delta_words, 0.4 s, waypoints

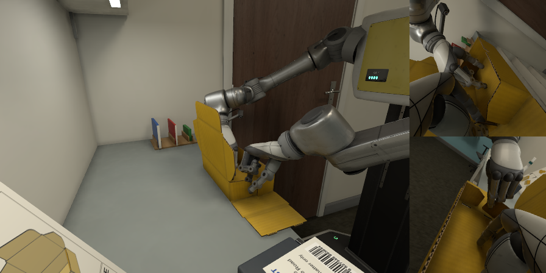R 72 325 609, 1 100 -1, 14 -1 -99, 42, tips 12 10 134, 17 90 135, 7 47 81, -11 43 71. L 109 300 474, -42 90 -9, 44 12 -89, 0, tips 17 -39 134, 18 -56 135, 7 -48 68, -11 -46 61. Base. Camera 343, -1 32 95, 100 2 0

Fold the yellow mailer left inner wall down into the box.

R down 12 away 2 tipaway 0 open 1t500501500i499502500m500500500r500500500 L right 16 up 61 near 15 tipaway 11 ccw 8 tipright 1 open 1t500503500i499494500m500501504r500501504 B500500500
